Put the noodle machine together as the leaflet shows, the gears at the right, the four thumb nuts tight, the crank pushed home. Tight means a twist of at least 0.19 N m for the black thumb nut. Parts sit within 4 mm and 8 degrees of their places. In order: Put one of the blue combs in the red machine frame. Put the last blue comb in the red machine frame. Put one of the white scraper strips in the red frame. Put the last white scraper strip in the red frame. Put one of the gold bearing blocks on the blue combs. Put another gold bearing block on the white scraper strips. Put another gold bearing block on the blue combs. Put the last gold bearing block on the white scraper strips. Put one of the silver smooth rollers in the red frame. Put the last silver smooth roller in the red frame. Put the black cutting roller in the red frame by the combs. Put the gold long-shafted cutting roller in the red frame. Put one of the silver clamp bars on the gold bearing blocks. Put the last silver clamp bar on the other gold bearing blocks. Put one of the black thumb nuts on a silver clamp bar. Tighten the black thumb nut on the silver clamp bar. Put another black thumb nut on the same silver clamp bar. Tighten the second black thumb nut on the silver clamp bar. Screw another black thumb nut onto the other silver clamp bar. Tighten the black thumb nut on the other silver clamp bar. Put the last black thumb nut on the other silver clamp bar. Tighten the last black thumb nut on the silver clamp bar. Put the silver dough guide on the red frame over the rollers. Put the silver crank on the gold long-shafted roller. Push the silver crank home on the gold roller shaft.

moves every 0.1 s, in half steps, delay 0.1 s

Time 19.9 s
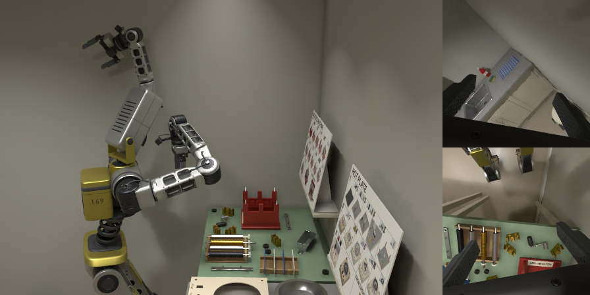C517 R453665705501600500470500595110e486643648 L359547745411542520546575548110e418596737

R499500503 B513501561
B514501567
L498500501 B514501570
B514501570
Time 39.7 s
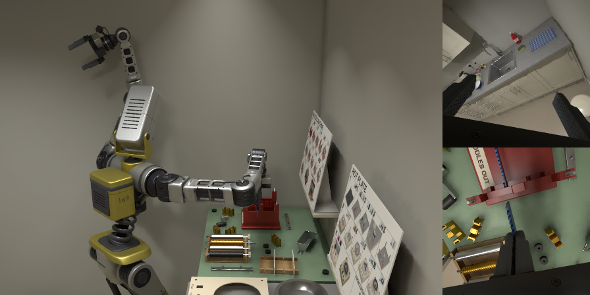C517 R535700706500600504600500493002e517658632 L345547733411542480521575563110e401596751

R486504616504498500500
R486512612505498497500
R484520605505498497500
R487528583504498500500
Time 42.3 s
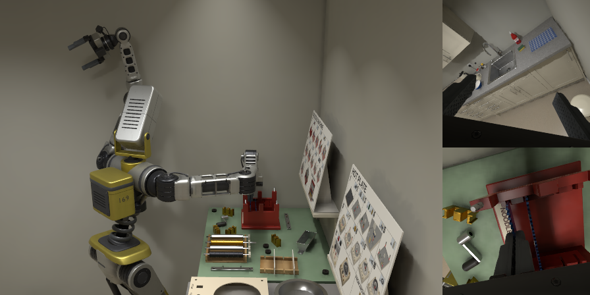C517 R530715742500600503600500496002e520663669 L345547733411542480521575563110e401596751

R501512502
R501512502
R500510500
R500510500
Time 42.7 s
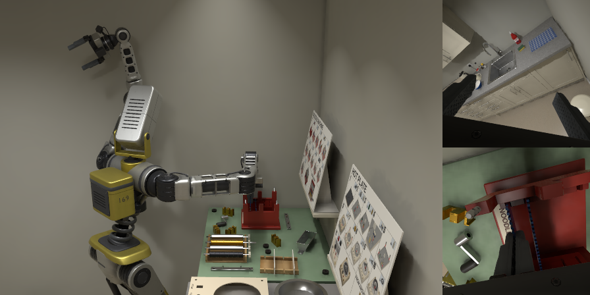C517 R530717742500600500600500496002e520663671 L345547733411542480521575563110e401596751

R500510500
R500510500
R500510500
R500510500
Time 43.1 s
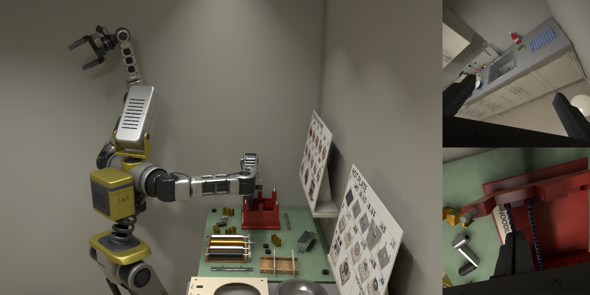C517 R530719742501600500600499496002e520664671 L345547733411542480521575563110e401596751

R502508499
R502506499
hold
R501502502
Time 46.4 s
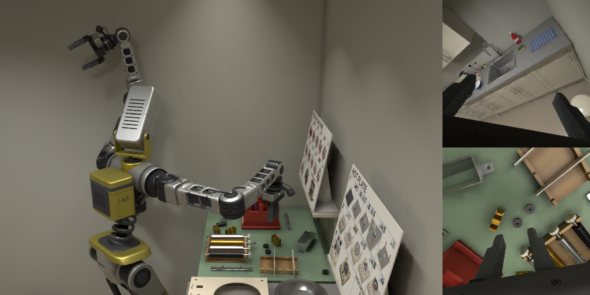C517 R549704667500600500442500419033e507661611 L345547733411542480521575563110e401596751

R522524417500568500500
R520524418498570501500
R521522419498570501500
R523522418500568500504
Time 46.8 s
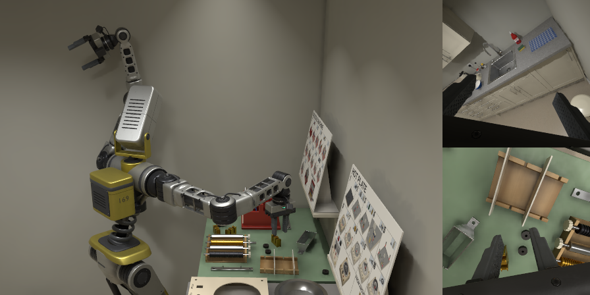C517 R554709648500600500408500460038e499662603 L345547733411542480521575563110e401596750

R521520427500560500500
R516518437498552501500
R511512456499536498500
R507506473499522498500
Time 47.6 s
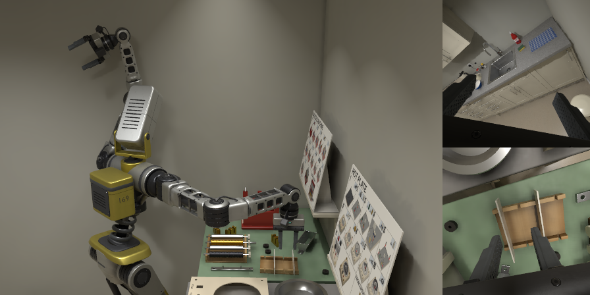C517 R558714630500600500400500509042e494662598 L345547733411542480521575563110e401596750

R503506501500500500497
R510514501
R519526500500500500490
R524536497500500500484
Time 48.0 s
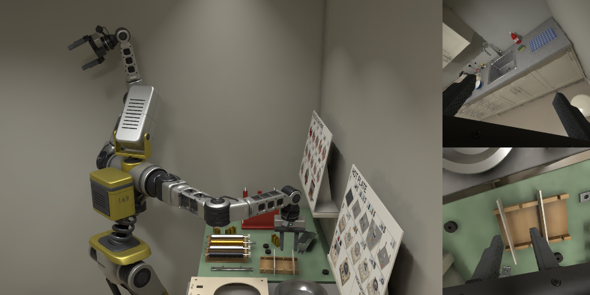C517 R560716630500600500400500510029e494662598 L345547733411542480521575563110e401596750

R522542498
R518542499
R509542499
R504538500
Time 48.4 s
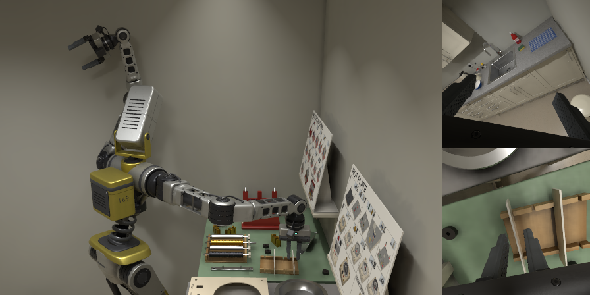C517 R564726630499600500400499509023e498662601 L345547733411542480521575563110e401596750

R500528500
R501516502
R500508500
hold
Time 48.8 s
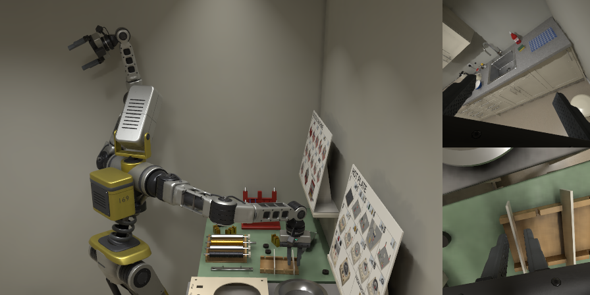C517 R565731630500600500400500509023e499663602 L345547733411542480521575563110e401596750

hold
R500500500500500500477
hold
hold
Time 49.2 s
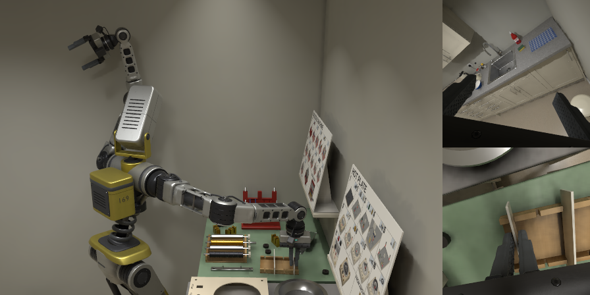C517 R565731630500600500400500509002e499663602 L345547733411542480521575563110e401596750

hold
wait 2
R500494500
R500484500
R499470503
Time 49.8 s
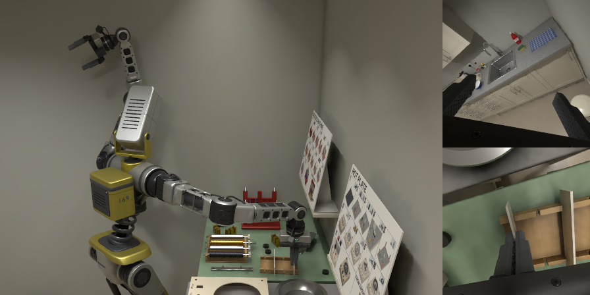C517 R565730630500600500400500509002e499663602 L345547733411542480521575563110e401596750

R499460505499496498500
R495454519497484499500
R492450537498470501500
R488454557498454501500
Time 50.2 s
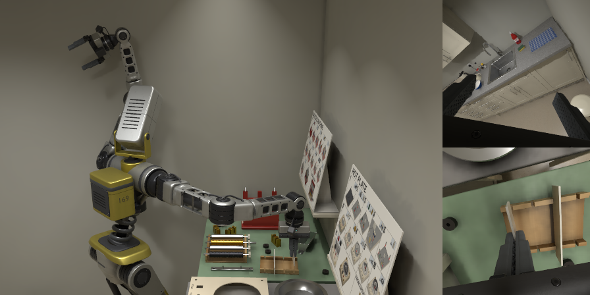C517 R564721633500600499400500501002e498662602 L345547733411542480521575563110e401596750

R484456570500442500500
R480458580499434498500
R481460584497430499500
R481460584497430499500e528492535
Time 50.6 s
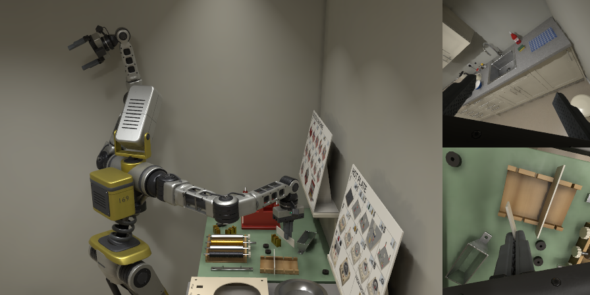C517 R560711649501600498410501456002e502662605 L345547733411542480521575563110e401596750

R481458584500432500500e529486536 Le504500502
R481458584500432500500
R484458585499432498500
R482460586499430498500
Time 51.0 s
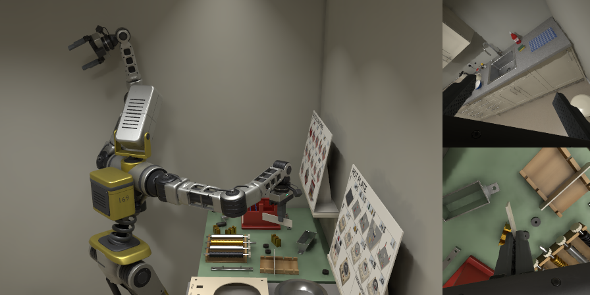C517 R556702668503600498445500416002e508660613 L345547733411542480521575563110e401596751

R481460584501430497500
R484464585502432499500
R486470585502432499500
R490480588501432497500
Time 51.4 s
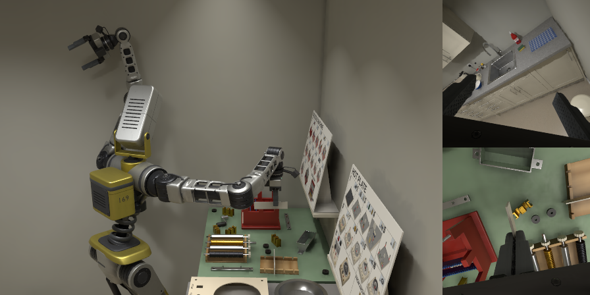C517 R553693687505600500496500400002e514657625 L345547733411542480521575563110e401596751

R494492590501432497500e519484566
R498502590501430497500
R501506591503430498500
R501512591503432498500
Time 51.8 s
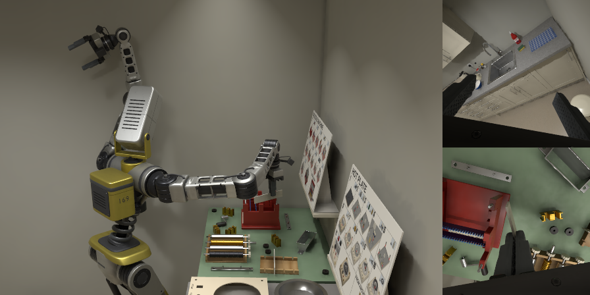C517 R552692707505600503547500412002e519654640 L345547733411542480521575563110e400596750

R502516588503432498500
R503520587503430498500
R503528582503430498500
R503536575503432498500
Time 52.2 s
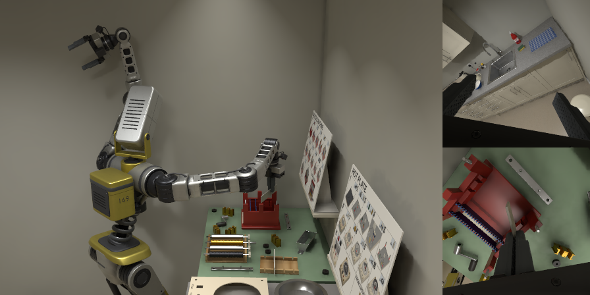C517 R552696727503600507586501448002e521655656 L345547733411542480521575563110e400596750

R505540567503438498500
R504540553503450498500
R502538538502464499500
R501528521501480497500
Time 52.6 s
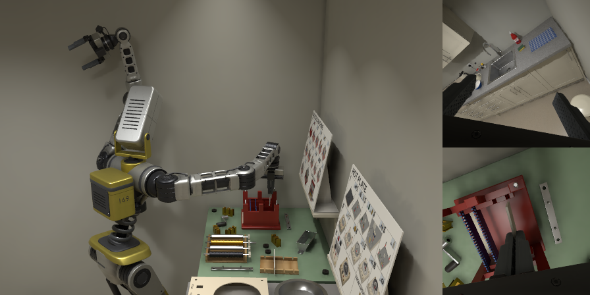C517 R553705740500600509599501489002e520658671 L345547733411542480521575563110e400596750

R501516506501492497500
R503508501500496500500
R500502500
hold
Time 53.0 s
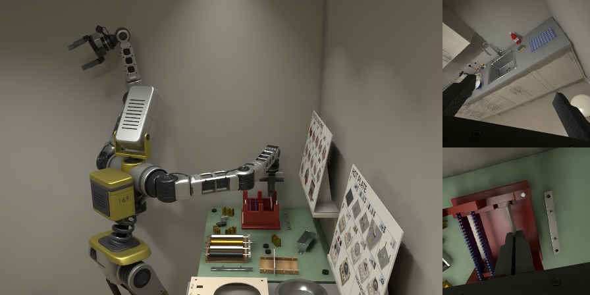C517 R553708742500600509600500496002e519660674 L345547733411542480521575563110e400596750

hold
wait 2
R500502500
R500504500
R500506500
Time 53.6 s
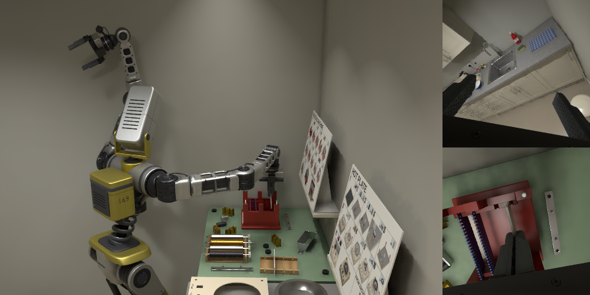C517 R553708742500600509600500496002e519660674 L345547733411542480521575563110e400596750

R500508500
R500510500
R501512497
R501510497
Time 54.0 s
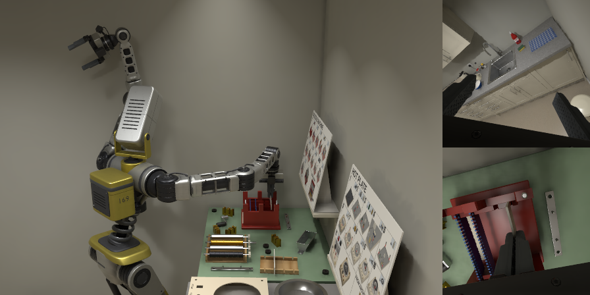C517 R553710742500600509600500496002e519661674 L345547733411542480521575563110e400596750

R501510497
R499510498497500499500
R499510498496500500500
R499510498494500501500
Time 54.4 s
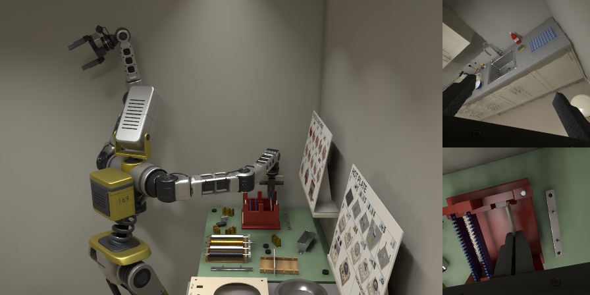C517 R553712741500600508600500496002e519662673 L345547733411542480521575563110e400596750

R500510500491500501500
R498510501490500499500
R500510500493500500500
R501510502496500500500
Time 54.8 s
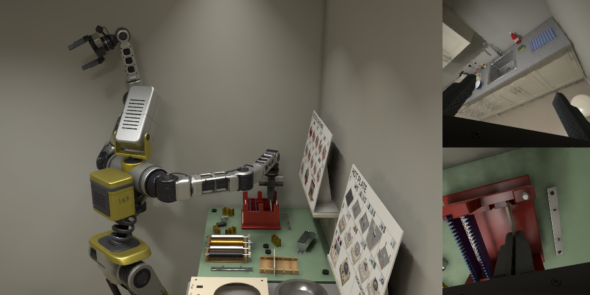C517 R553714741500600502600500496002e518662677 L345547733411542480521575563110e400596750

R501512502
R500510500
R500510500
R500510500
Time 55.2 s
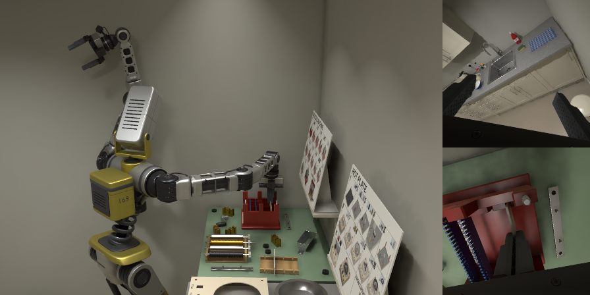C517 R553717742500600500600500496002e518663679 L345547733411542480521575563110e400596750

R501510502
R500510500
R500510500
R500510500
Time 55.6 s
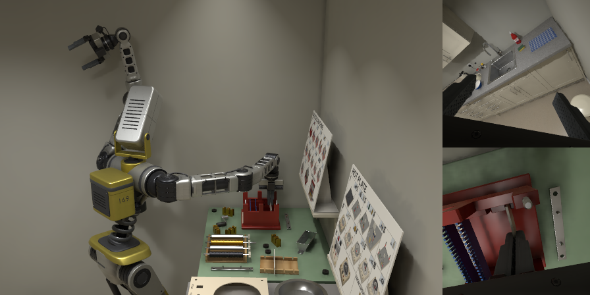C517 R553719742500600500600500496002e518664679 L345547733411542480521575563110e400596750

R500508500
hold
hold
hold
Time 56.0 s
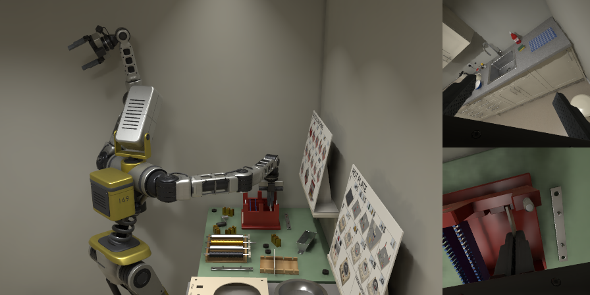C517 R553720742500600500600500496002e517665679 L345547733411542480521575563110e400596750

R500502500500500500514
R500502500500500500513
hold
hold
R500496500
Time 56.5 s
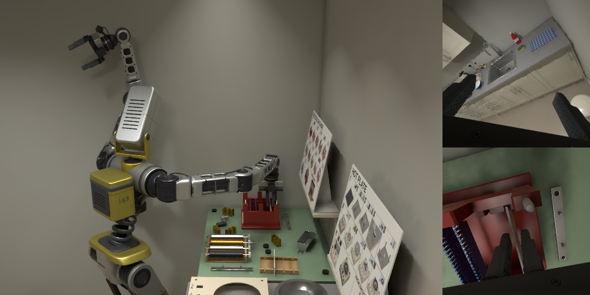C517 R553721742500600500600500496015e517665679 L345547733411542480521575563110e400596750

R500490500
R500478496
R497462488
R493448469
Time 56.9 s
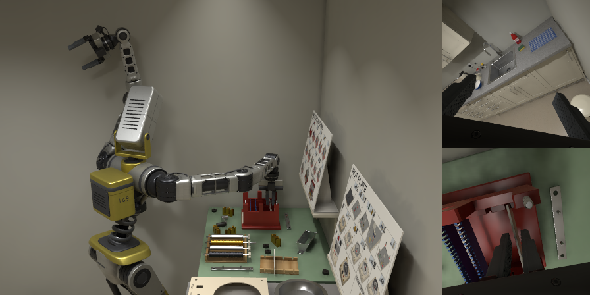C517 R553718741500600500600500496015e518664678 L345547733411542480521575563110e400596750

R488438446
R488436426500502500504
R486438408
R491450396501500502504
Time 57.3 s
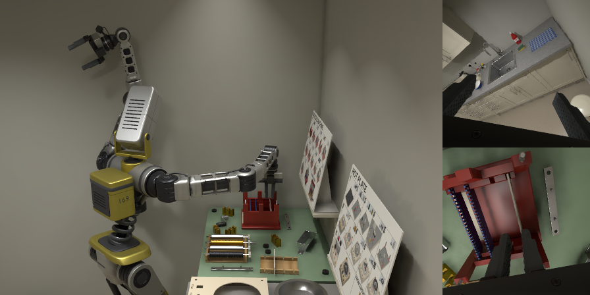C517 R551705730501600500600499495019e521659665 L345547733411542480521575563110e400596750

R501468390501502502500e497486399
R512486385498502501505
R519500381498502501500
R518514379499502503504
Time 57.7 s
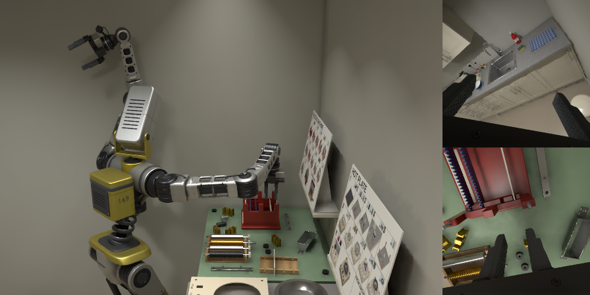C517 R551698706501600501600499494028e520656642 L345547733411542480521575563110e400596750

R514522380
R509528380500502500503
R505532380
R503536381500502500504
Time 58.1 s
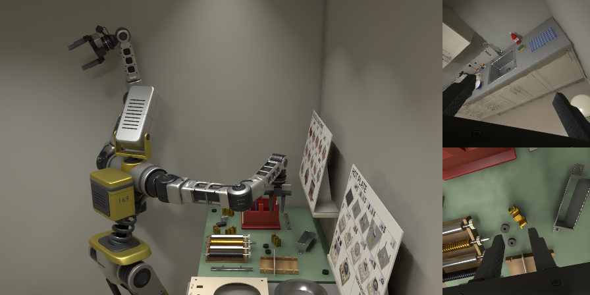C517 R554702679500600501600500493035e513660621 L345547733411542480521575563110e400596750

R501538382498504501500
R502534391
R503530400
R502524422500502500503
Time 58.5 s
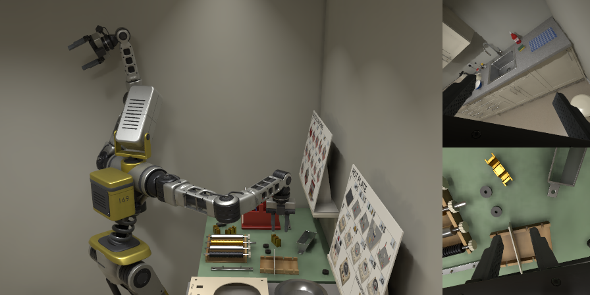C517 R554710653500600501600500491039e501662604 L345547733411542480521575563110e400596750

R500516451
R501508474
hold
hold
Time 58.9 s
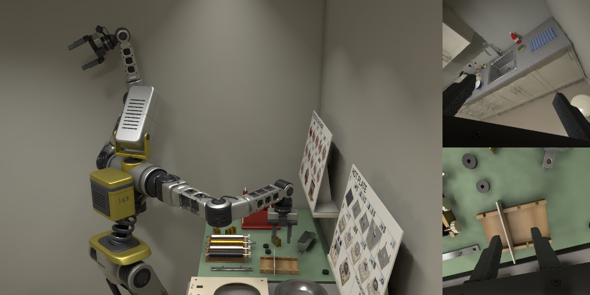C517 R554714641500600501600500490042e495662599 L345547733411542480521575563110e400596750

hold
R496506500500500500497
R491514501500500500487
R482528501
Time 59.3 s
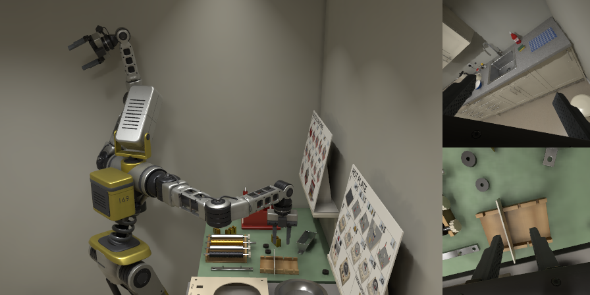C517 R553715641500600501600500490029e495662599 L345547733411542480521575563110e400596750

R476538503499500498494
R478542502
R482544501
R488542500
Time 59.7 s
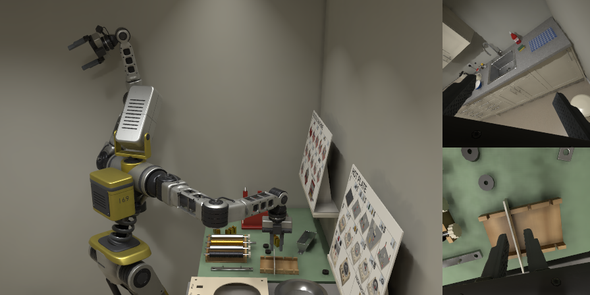C517 R549723641501600500600499490023e492662597 L345547733411542480521575563110e400596750

R496538500
R498528501
R500518500
hold
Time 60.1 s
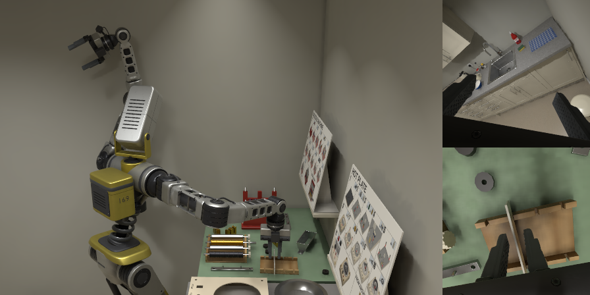C517 R548731642500600500600500490023e492662597 L345547733411542480521575563110e400596750

R500502500
R500500500500500500477
hold
hold
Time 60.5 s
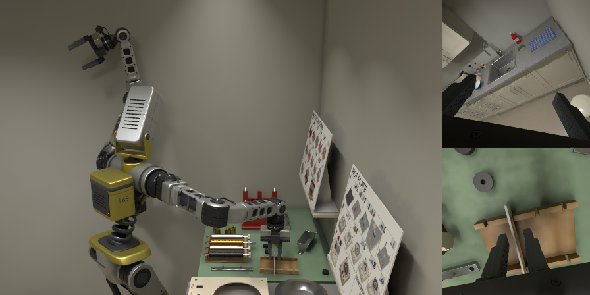C517 R548731641500600500600500490008e493662597 L345547733411542480521575563110e400596750

hold
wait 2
R500494500
R500486500
R499472503
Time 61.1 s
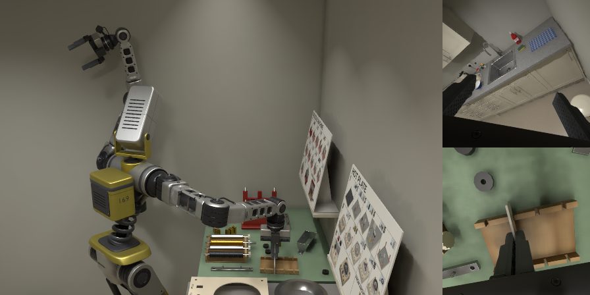C517 R548730641500600500600500490002e492662597 L345547733411542480521575563110e400596750

R500460507
R501454525
R500452547501500502500
R501454574
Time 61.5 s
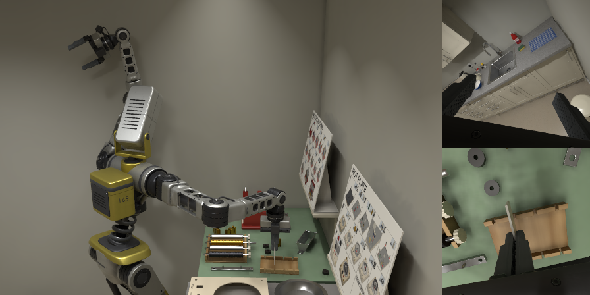C517 R548721645500600500600500490002e493662597 L345547733411542480521575563110e400596750

R503458594
R503462606502498499500
R504462610504498500500e554492566
R503462613503498501500e553486573 Le505500504
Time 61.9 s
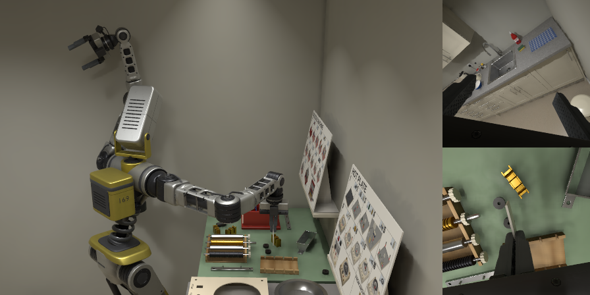C517 R549712667500600502600500491002e503662607 L345547733411542480521575563110e400596750

R503464613503498501500e550486579
R503466613e544488584
R501472614503498498500e539484591
R500482617503498498500e532488591
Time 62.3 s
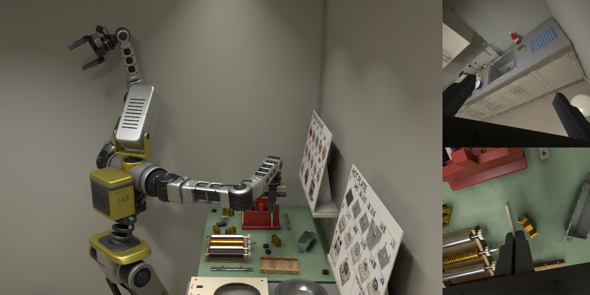C517 R549704692500600503600500492002e514659624 L345547733411542480521575563110e401596751

R499488618504498500500
R497496619504498500500
R494500618504498500500
R491506613504496500500
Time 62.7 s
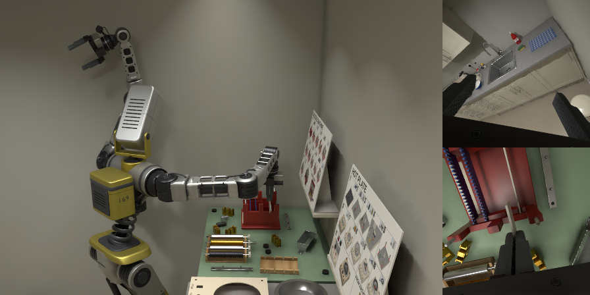C517 R549702718500600506600500493002e520657646 L345547733411542480521575563110e401596751

R492514606504496500500
R492520584503498498500
R494524560503500498500
R496522533
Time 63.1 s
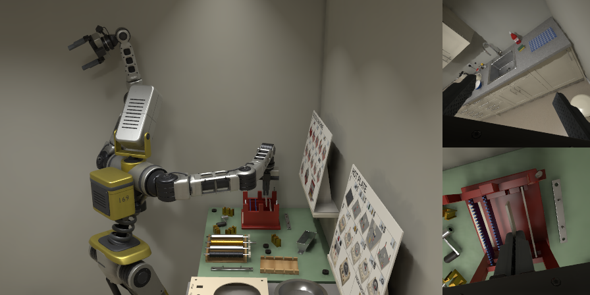C517 R547705739500600508600500495002e520658667 L345547733411542480521575563110e401596751

R498516513
hold
hold
hold
